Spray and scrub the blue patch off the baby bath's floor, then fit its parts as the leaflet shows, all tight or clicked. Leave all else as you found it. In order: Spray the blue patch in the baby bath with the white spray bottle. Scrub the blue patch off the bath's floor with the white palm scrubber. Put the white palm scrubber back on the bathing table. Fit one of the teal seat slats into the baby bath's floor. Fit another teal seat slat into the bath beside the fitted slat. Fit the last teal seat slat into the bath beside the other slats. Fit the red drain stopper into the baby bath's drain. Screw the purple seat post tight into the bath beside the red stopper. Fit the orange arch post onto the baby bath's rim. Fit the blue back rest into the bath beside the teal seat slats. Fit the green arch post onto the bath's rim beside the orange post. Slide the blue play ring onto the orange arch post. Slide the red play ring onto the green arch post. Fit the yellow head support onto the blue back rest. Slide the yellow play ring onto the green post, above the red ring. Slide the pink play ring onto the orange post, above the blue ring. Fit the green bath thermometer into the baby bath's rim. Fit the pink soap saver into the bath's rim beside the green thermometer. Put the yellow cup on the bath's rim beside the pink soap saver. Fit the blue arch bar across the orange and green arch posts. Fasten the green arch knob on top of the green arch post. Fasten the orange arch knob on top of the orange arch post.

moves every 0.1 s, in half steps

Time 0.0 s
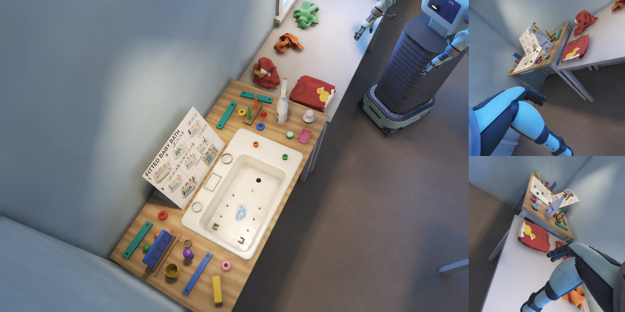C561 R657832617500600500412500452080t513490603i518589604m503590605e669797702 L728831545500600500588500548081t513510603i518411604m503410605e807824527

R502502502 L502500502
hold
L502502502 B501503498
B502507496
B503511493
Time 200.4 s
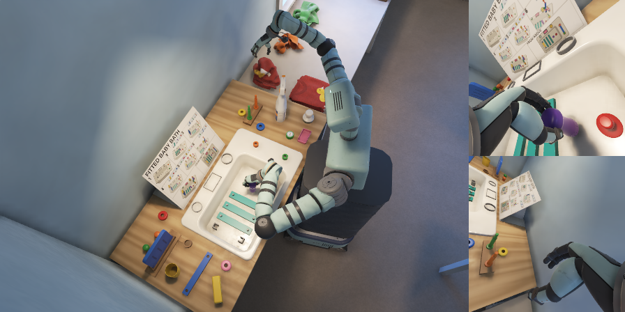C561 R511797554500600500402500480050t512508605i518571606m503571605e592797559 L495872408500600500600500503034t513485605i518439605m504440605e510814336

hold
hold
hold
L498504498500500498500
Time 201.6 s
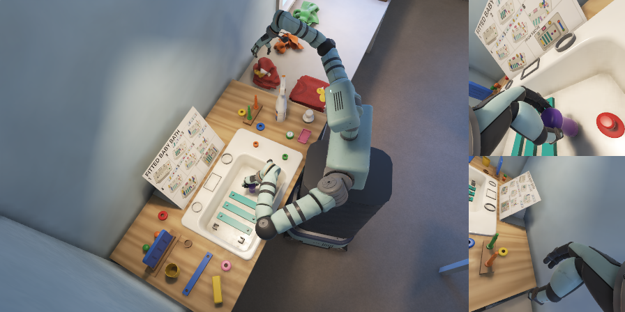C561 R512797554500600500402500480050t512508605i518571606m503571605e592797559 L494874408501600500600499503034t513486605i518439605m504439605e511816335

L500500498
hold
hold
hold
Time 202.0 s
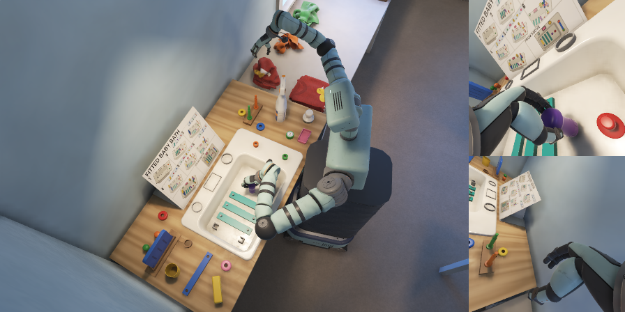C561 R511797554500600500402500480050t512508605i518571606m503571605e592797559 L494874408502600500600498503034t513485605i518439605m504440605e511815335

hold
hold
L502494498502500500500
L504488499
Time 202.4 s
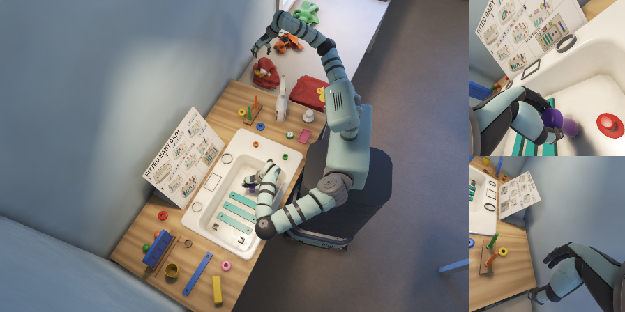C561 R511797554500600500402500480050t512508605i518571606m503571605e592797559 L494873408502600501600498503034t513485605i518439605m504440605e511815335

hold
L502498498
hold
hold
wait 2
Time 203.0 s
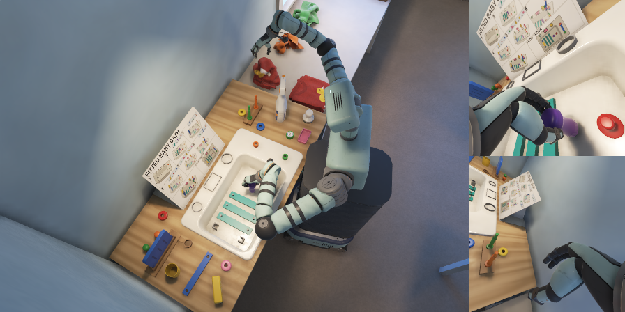C561 R511797554500600500402500480050t512508605i518571606m503571605e592797559 L495872408502600501600498503034t513485605i518439605m504440605e511814335

L500506500502500498500
L500508500
L500508498
L500508498
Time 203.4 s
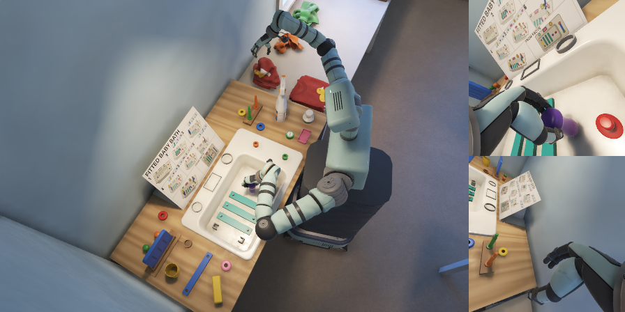C561 R511797554500600500402500480050t512508605i518571606m503571605e592797559 L494874408502600502600498503034t513485605i518439605m504440605e511815335

L500510498
L502510498
L502508498
L500506498
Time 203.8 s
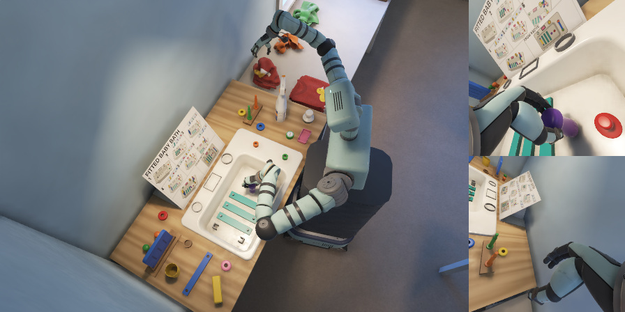C561 R511797554500600500402500480050t512508605i518571606m503571605e592797559 L494875408502600502600498503034t513486605i518440605m504440605e511816335

Lt503477494i499513497
L501504496
hold
hold
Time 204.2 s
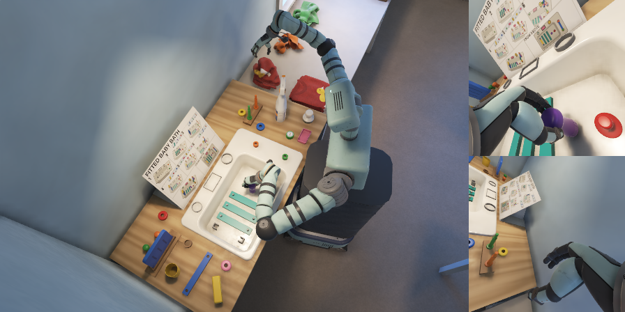C561 R512797554500600500402500480050t512508605i518571606m503571605e592797559 L495875408502600502600498503034t514485604i517439605m504440605e511816335

L500506498500544500500
L500506498502590500500
L501506496504606501500
L501508496504608501500t500477494e532454447
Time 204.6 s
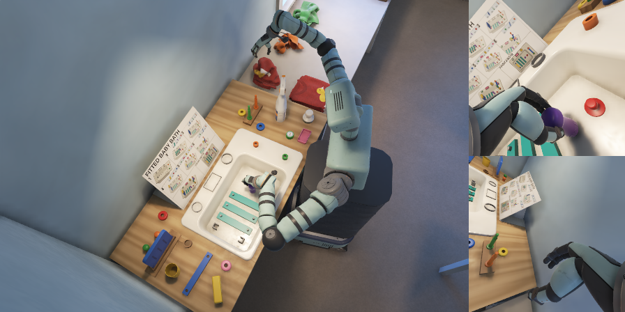C561 R512796554500600500402500480050t512508605i518571606m503571605e592797559 L495875408503600501582498443033t515485604i517439605m503440604e517812324

L501508496504598501500e516448473
L503508497504590501500e498442498
L501508496504584501500
L497506495504576501500t498478494
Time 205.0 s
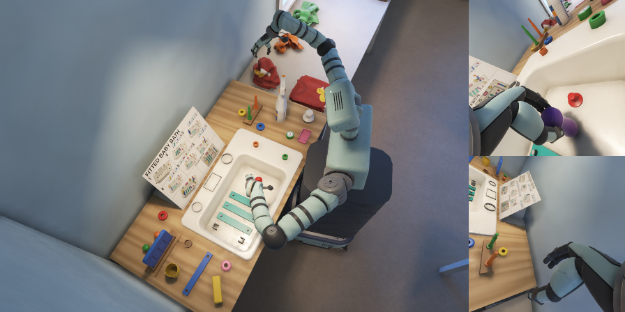C561 R512797554500600500402500480050t512508605i518571606m503571605e592797559 L495876408503600501535499406034t515485604i517438605m503439604e518800322

L497506495503570503500e491512512
L497508497503578503500e494552509
L497508497504594501500
L498508498504604501500t496479495i500516496
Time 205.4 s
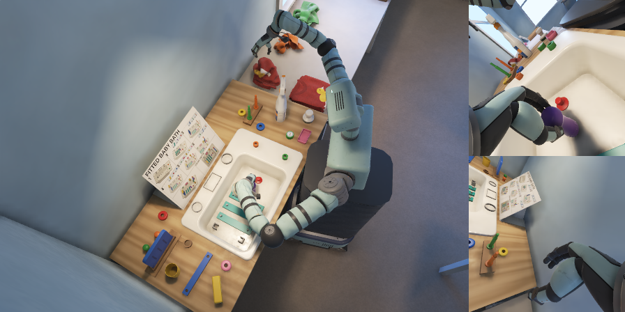C561 R512796554500600500402500480050t512508605i518571606m503571605e592797559 L495876408502600501464501407033t515484604i517437605m504439605e516807326

L498508498504606501500
L498508500504606501500
L498506500504608501500e462510582
L498506500503608503500
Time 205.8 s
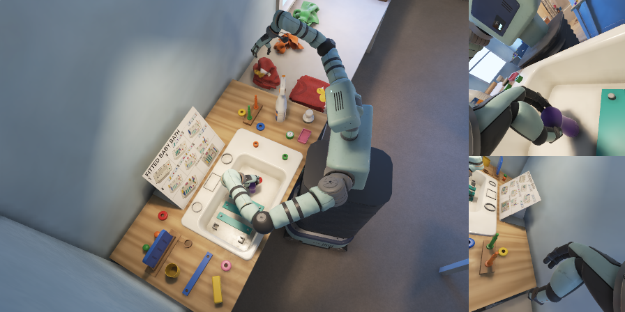C561 R512797554500600500402500480050t512508605i518571606m503571605e592797559 L495876408503600502407503462033t513483604i519437605m504438605e508812340

L498506500503608503500
L498506500502606502500t499481495m500510497
L498506500502608502500
L498506500502608502500e486484565
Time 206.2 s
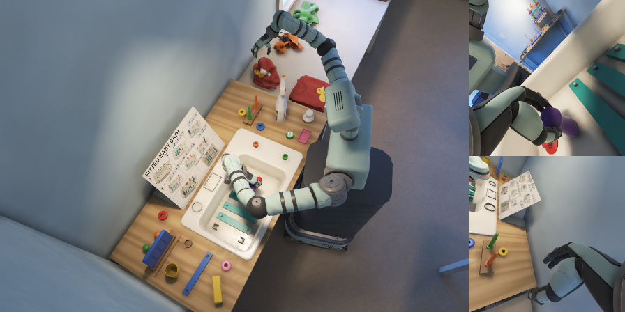C561 R512797554500600500402500480050t512508605i518571606m503571605e592797559 L495876408502600502409501542033t512483604i518437605m503437605e503812356

L500506500502608502500
L500506500502606502500
L500506500504606501500e497498522
L500504500502584500500t502481495m501511497
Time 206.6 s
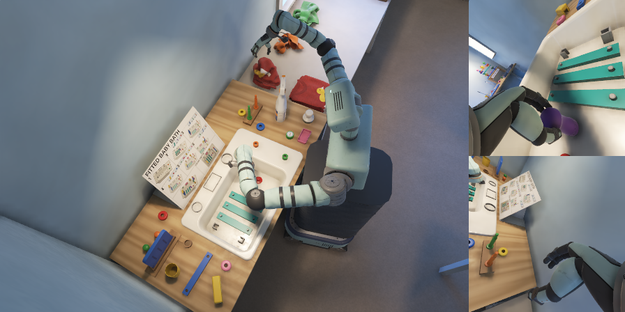C561 R511797554500600500402500480050t512508605i518571606m503571605e592797559 L494876408503600502458499591033t511484604i518438605m503438605e502810364

L500504500500540502500e498494508
L500504500502510500500
L500504500502502500500
Lt503480495
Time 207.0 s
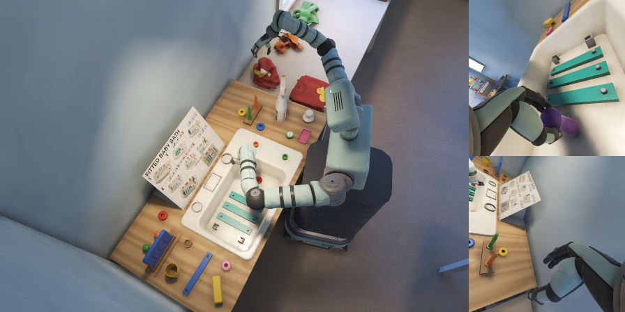C561 R512796554500600500402500480050t512508605i518571606m503571605e592797559 L494876408502600501475499597033t511484604i518438605m504438605e502809364

L502506500500500502500t502490499i499508499m500505499
L504506499497500503500t500499500i500500501m500501500
L506506499497500503500t500501500i500499500m500499500
Lt500501500i500498500m500498500
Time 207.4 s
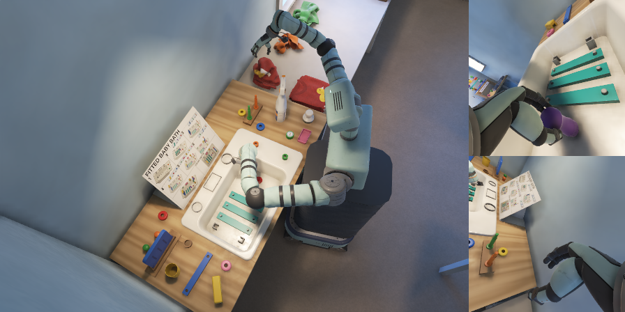C561 R511797554500600500402500480050t512508605i518571606m503571605e592797559 L495876408500600500475501597037t511486604i519436606m504437605e502809365

L504506499500478500500t500501500i500498499m500498500
L502504498500436500500t500502500i500498500m500497500
L500502498500408500500t500503500i500497500m500497500
L502500498500400500500t500503500
